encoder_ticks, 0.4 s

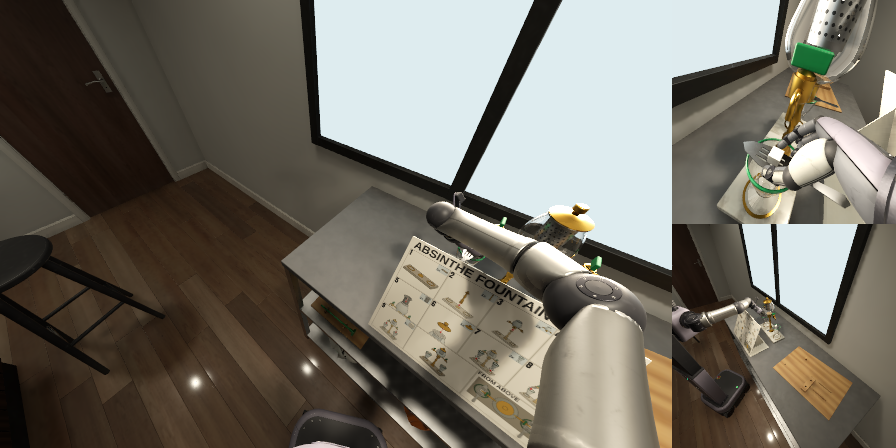R joints 95 34 66 69 60 97 -9, 607 -308 162, 47 -30 -83, -54 -84 -1, 17, tips 13 18 105, 13 60 106, 6 36 60, -8 34 53. Torso joints 827. Base. Head 11 46. Camera 131 13 682, 68 13 -72, 18 -98 0
3127,2435,2796,2837,2736,3156,1951,17,13,18,105,13,60,106,6,36,60,-8,34,53,827,0,0,2048,2168,2569

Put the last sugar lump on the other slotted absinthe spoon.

3139,2443,2798,2859,2738,3169,1956,18,13,18,105,13,60,105,6,36,62,-8,33,55,827,0,0,2048,2168,2569
